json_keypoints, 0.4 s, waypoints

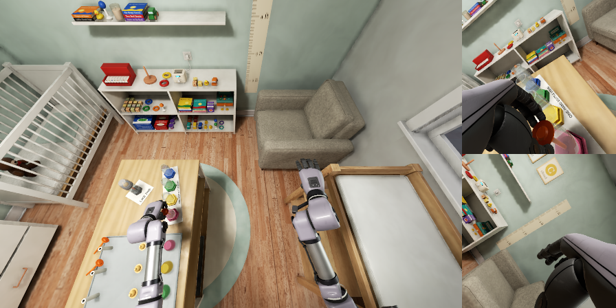R 408 -369 1163, 42 -38 -82, 89 2 45, 96, tips 15 -12 123, 26 105 124, 5 106 125, -16 106 122, -40 102 103. L 421 313 929, -1 -1 -100, -100 2 1, 33, tips 15 -22 124, 23 -70 125, 5 -70 125, -12 -41 61, -27 -39 55. Base. Camera 224 -12 1800, 48 -9 -87, -19 -98 0
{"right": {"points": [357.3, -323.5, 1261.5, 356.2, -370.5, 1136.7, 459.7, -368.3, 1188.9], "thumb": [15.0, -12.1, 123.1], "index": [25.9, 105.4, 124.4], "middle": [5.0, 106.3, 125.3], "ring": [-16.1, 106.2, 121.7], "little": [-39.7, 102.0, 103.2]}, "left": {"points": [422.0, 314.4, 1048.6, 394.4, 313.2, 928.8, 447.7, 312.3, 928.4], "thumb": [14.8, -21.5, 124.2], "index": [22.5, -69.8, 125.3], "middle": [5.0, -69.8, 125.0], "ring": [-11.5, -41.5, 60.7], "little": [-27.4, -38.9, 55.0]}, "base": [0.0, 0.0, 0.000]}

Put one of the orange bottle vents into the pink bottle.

{"right": {"points": [357.3, -323.5, 1261.5, 356.2, -370.5, 1136.8, 459.8, -368.3, 1189.0]}, "left": {"points": [422.1, 314.4, 1047.6, 393.2, 313.3, 927.9, 448.8, 312.3, 927.4], "thumb": [13.4, -19.7, 124.4], "index": [22.5, -70.9, 125.3], "middle": [5.0, -70.9, 125.0], "ring": [-11.4, -41.5, 60.6], "little": [-27.2, -38.9, 54.9]}, "base": [-0.1, 0.0, 0.000]}
